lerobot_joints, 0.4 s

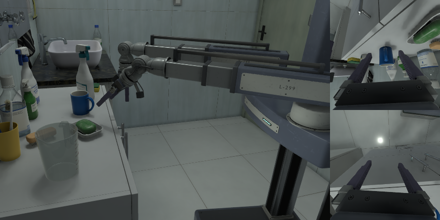R joints 23 97 137 0 -90 -23, 636 -414 867, 0 0 -100, 0 100 0, 80. L joints -28 77 115 1 -45 -1, 720 -189 935, 61 -34 -71, 48 88 0, 80. Torso joints 616. Camera 612 869 1350, -12 -91 -40, -99 12 3
{"right_j1.pos": 22.6, "right_j2.pos": 97.3, "right_j3.pos": 137.5, "right_j4.pos": 0.0, "right_j5.pos": -90.0, "right_j6.pos": -22.6, "right_grip.pos": 100, "left_j1.pos": -27.9, "left_j2.pos": 76.8, "left_j3.pos": 115.5, "left_j4.pos": 0.9, "left_j5.pos": -45.5, "left_j6.pos": -1.4, "left_grip.pos": 100, "t1.pos": 616.0}

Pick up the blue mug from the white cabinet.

{"right_j1.pos": 22.6, "right_j2.pos": 97.0, "right_j3.pos": 137.2, "right_j4.pos": 0.0, "right_j5.pos": -90.0, "right_j6.pos": -22.6, "right_grip.pos": 100, "left_j1.pos": -27.9, "left_j2.pos": 75.0, "left_j3.pos": 113.7, "left_j4.pos": 1.0, "left_j5.pos": -44.4, "left_j6.pos": -1.5, "left_grip.pos": 100, "t1.pos": 575.2}
